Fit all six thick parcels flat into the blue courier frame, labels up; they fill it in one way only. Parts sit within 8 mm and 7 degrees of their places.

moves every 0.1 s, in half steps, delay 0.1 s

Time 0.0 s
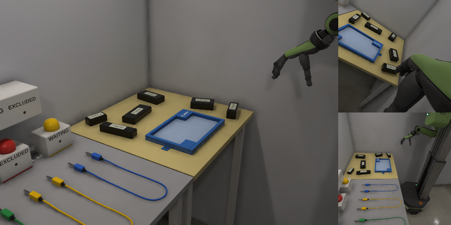C525 R605590511500600500423500564096t515488623i521606624m504606625r487607622e682549452

hold
B495500500
B482500500
B467500500
B460500500
B464500500
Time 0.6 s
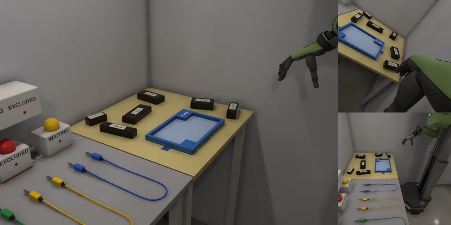C525 R611590506501600500423501564096t515488623i521606624m504606625r487607622e688549448

B477500500
B492500502
B501500507
B504500514
B504500523
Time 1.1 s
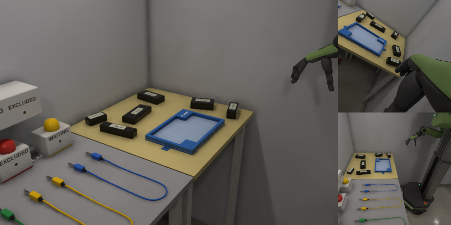C525 R618590500500600500423500563096t515488623i521606624m504606625r487607622e696549442

B504500530
B504500538
R497500500 B506500544
B507500551
B508500557
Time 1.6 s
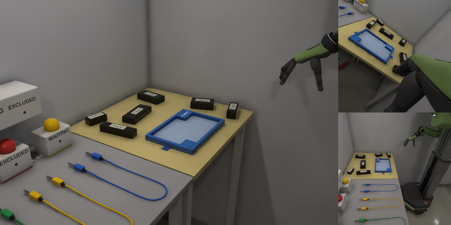C525 R606590497500600500415500552096t515488623i521606624m504606625r487607622e692549449

B508500563
B508501568
R499500498 B509501572
B510501576
B511501579
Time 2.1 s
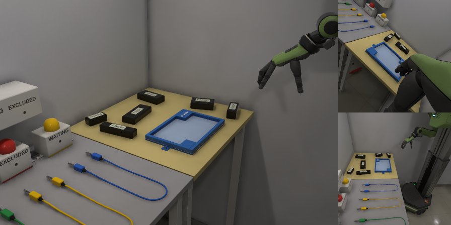C525 R587590489500600500405500530096t515488623i521606624m504606625r487607622e682549462

B511501582
B511501584
B511501585
B511501585
B511501585
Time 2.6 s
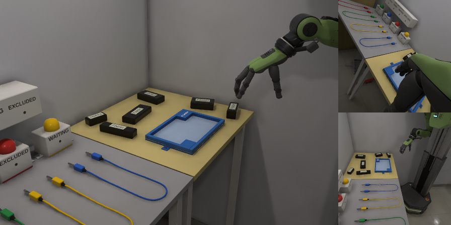C525 R568590474500600500400500502096t515488623i521606624m504606625r487607622e665549475

B511501585
B511501583
B510501581
B510501577
B510501574
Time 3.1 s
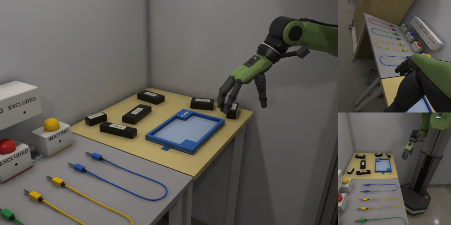C525 R552590450500600500405500469096t515488623i521606624m504606625r487607622e645549483

B509501569
B508501565
B507501559
B507501553
B506501546
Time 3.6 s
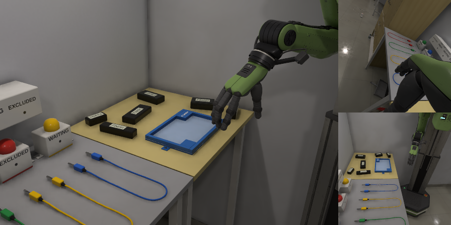C525 R546590431500600500414500449096t515488623i521606624m504606625r487607622e627549485

B505501540
B504501533
R501500503 B503501526
B502501518
B502501510
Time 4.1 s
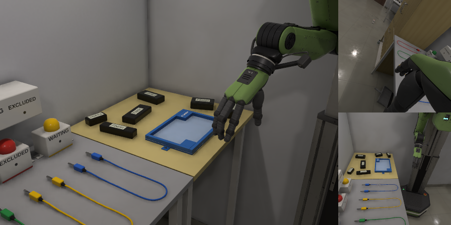C525 R544590419500600500423500437096t515488623i521606624m504606625r487607622e617549484

hold
hold
hold
hold
B500500500 E495499
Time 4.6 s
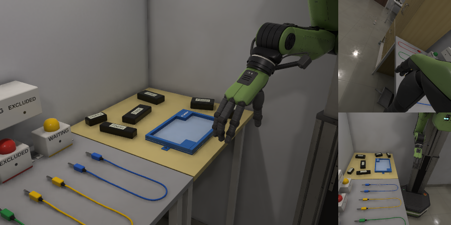C525 R544590418500600500423500436096t515488623i521606624m504606625r487607622e616549484

E477497
E447493
E413489
E382486
E362483
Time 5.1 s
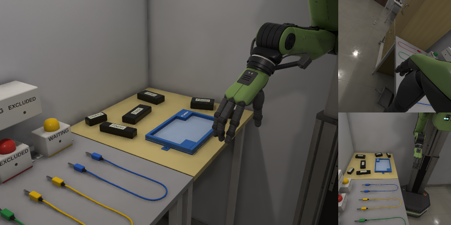C525 R544590418500600500423500436096t515488623i521606624m504606625r487607622e616549484

E354482
E360483
E378485
E407489
E444493
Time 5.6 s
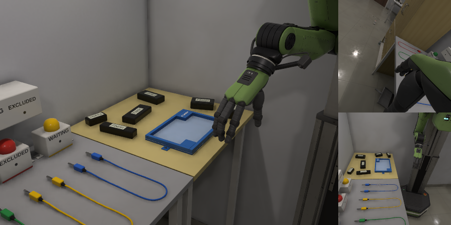C525 R544590418500600500423500436096t515488623i521606624m504606625r487607622e616549484

hold
hold
hold
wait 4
Ri499500500m500493500r500499500
Ri497500500m500467494r500480501
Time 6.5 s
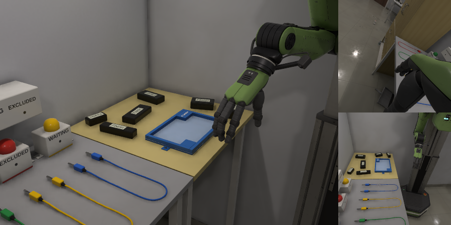C525 R544590418500600500423500436096t515488623i521606624m504606625r487607622e616549484

Ri495500500m501445473r501448487
Ri495500500m502449457r502437457
Rm502472461r502458447
Rm501491478r502486461
Rm500497491r501498486
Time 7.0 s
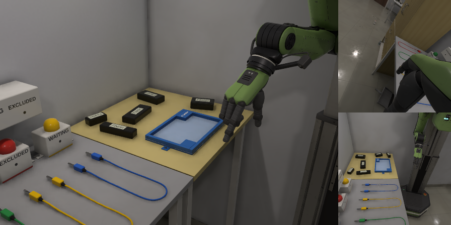C525 R544590418500600500423500436073t515488623i515605624m506545586r489541584e616549484

Rm500499494r500500494
Rm500500496
Rt500501500i500498501
R497500502500502500500t500509502i500485502
R491500508497508499500t500512501i500483501
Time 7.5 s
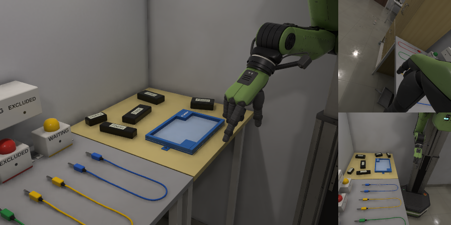C525 R544590418500600500423500436072t515488623i515605624m506543574r490540566e616549484

R482500516494512499500t500515501i500487500
R476500525494514499500t500511500i500490500
R463500538499514498500t500511500i500494500
R447500554504512502500t500505500i500494500
R431500563510508505500t500504500i500496500
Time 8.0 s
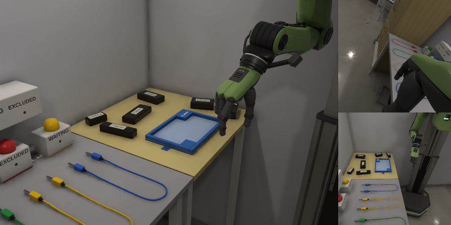C525 R539590423501600497417499444043t515506625i515584626m506543574r490540566e605547496

R420502568517504508500t500503500i500498500
R416502569520504509500
R415504567523504509500t500499500
R415504567524506511500t500504500i500494500m500500499
R414504565522508512500t500502500i499500500m501500500
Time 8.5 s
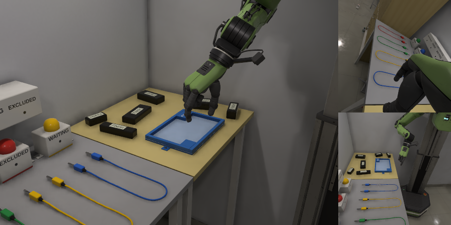C525 R519591442495599512415502448036t515511625i515580625m506543574r490540566e569531518

R413502568519512511500t500506500i500494500m500500499
R413502568519514511500t500501500i500503500m500500501
R416502569516514511500
R416502569515516512500
R417500570513518513500t500499500
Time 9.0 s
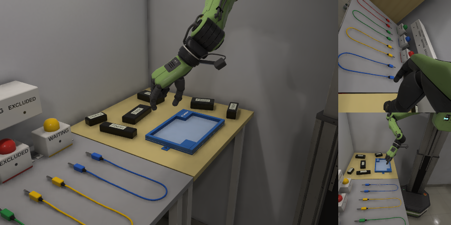C525 R496592461488595530409502458032t515514625i515579625m506543574r490540566e546514522

R417498570510520512500
R419498574506520513500
R420496575503522512500
R421494577501522513500
R422494579497524514500
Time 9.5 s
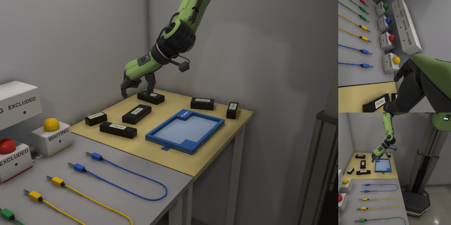C525 R474591481484591539403494475033t515514625i515580625m506543575r490540566e535504520

R425494579493524514500
R426494581488526515500
R432492579482526516500
R438492573478526514500
R447494565475524514500
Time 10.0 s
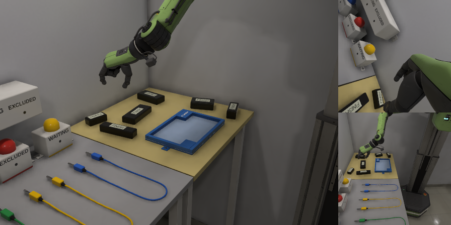C525 R456591501481591536402481496033t515514625i515580625m506543575r490540566e531499519

R456496557473522513500
R460494549472520511500
R466496543470520512500
R472498537470520512500
R476498532469518511500
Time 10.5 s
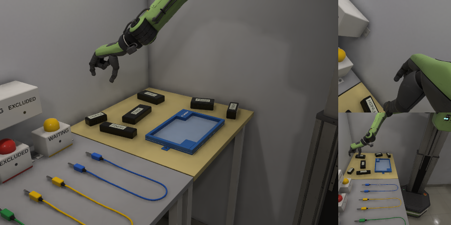C525 R443589517475596515407472524033t515514625i515580625m506543575r490540566e531501519

R477498527469516511500
R480498525469516511500
R483500521467516512500
R484500520466516510500
R488502518468516509500
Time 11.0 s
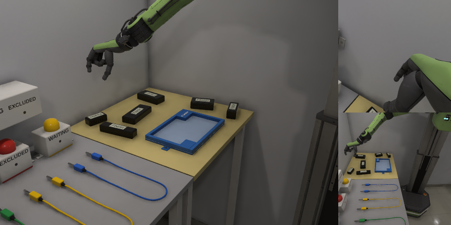C525 R438589523468594494414474544033t515514625i515580625m506543575r490540566e533507518

R488500515469516511500
R490502514469516511500
R492502513468514509500
R493502512470514510500
R494500509477512508500
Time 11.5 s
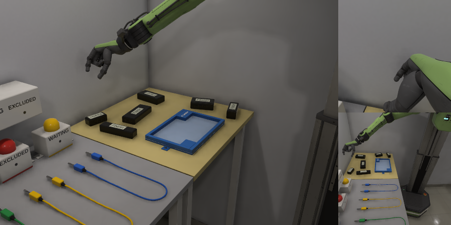C525 R434589527456584469425484564033t515514625i515580625m506543575r490540566e534513516

R495500508480510506500
R496500505484508505500
R498502501491504504500
R500500500
hold
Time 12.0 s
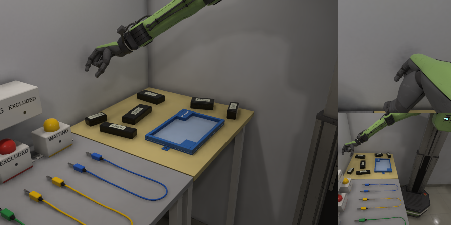C525 R433589528449576460431492572033t515514625i515580625m506543575r490540566e534517513

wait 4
R500498500
hold
hold
hold
R502504499
R502512499e501512502
R500526500e499524503
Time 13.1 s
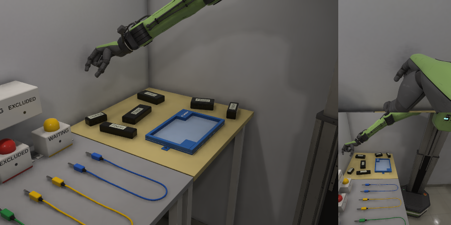C525 R433589528449576459431492572033t515514625i515580625m506543575r490540566e534518513

R500538500e499538503
R497548499e500550496
R499554498e500556493
R500552500e500554496
R500548500e501550497
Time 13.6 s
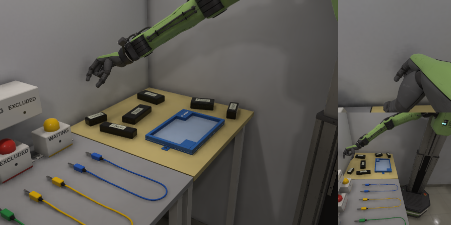C525 R432600528448575459431492572033t515514625i515580625m506543575r490540566e534529513

R500544500499500498500e500544500
R500546500e500546500
R500544500e500544500
R499544498e500544500
R497546499e499546498
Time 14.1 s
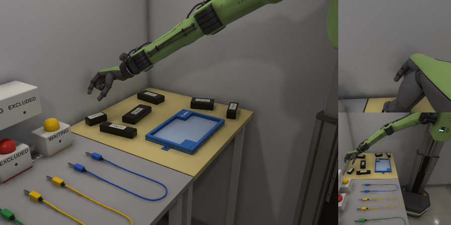C525 R433613528448575459431492572033t515514625i515580625m506543575r490540566e534541513

R500548500e501548497
R500548500e500548500
R500542500e499540503
R498532501e500530507
R498516501
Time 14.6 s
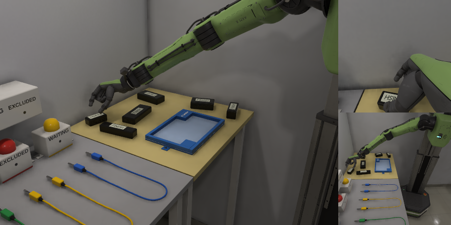C525 R433625528448575459431492572033t515514625i515580625m506543575r490540566e534553513

R500504500
hold
hold
hold
hold
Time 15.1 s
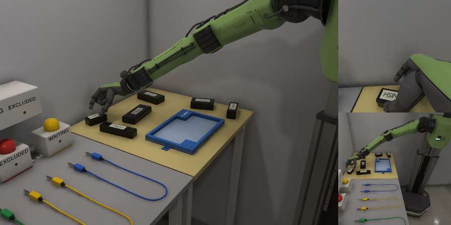C525 R433627528449575459431492572033t515514625i515580625m506543575r490540566e534555514

R498510501501500502500
R499520498500500504500
R501530497500502504500
R501536497500504504500t500504500i500496500
R500528496t500507500i500492500
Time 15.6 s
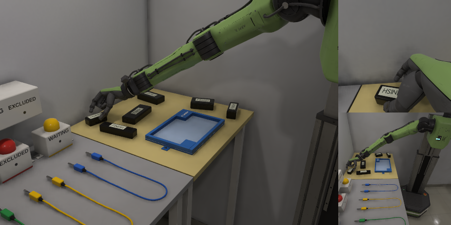C525 R432632528447574460432490573033t515514625i515580625m506543575r490540566e534560510

R498516497502500503500t500506499i500495499m500500499
Rt500502500i500497500
Rt500504500i500495500
Ri500496500
Rt500504500i500496500
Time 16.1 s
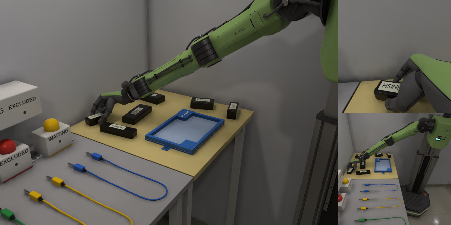C525 R432635528445574461432489573023t515520625i515572625m506543574r490540566e532565505

Rt500504499i500496499
Rt500511498i501489498m500500498r500501497
Rt501517496i502483496m500500497r500500497
Rm500500497r500500497
R502498499500498500500t501518496i502483496m500500497r500500497
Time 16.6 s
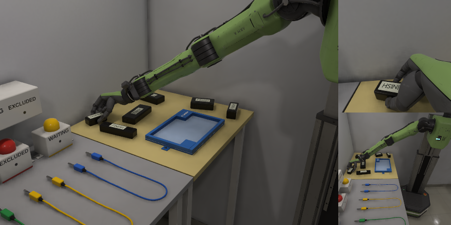C525 R432635528445574461432489573020t515522624i515570625m506543571r490541563e532565505

R500494500503494501500m500500497
R500488500506490501500m500500497r500500497
R500480500508484502500t501517496i502484496m500500497r500501497
R500472500511478502500t501516496i502485496m500500497
R498462501512472504500t501515497i502486497m500500497r500501497
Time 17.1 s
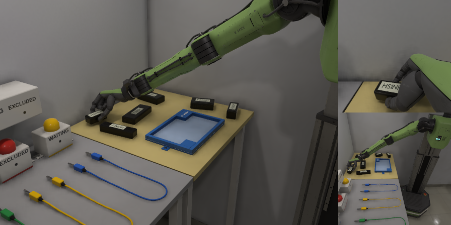C525 R432632528448575459426485566020t515522624i515570625m506543567r490541559e532563507

R502456499514468503500
R507456496514466503500t501514497i501487497m500501498r500501498
R512460492513466501500
R522470486509466499500t501513497i501488497r500501499
R530478480508464497500m500501499
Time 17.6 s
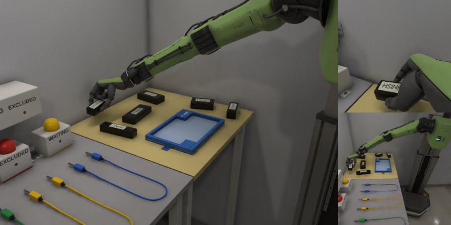C525 R434622527460579455411477539020t515522624i514570625m506544563r490543556e532556512

R539488475507464496500t501512498i502489498
R544492472505464492500
R547498470503464491500
R551498469502464492500
R555500467501464490500
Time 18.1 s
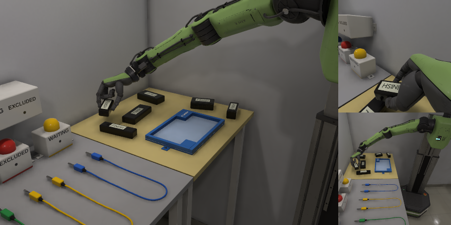C525 R446620520481584449402481506021t515522624i515571625m506545563r490543556e533549516

R557498466500464488500t501511498i501489498
R560498464497464488500t501510498i501490498
R563498464495464489500
R564498463495464489500t501509498i502491498
R566500462495464489500
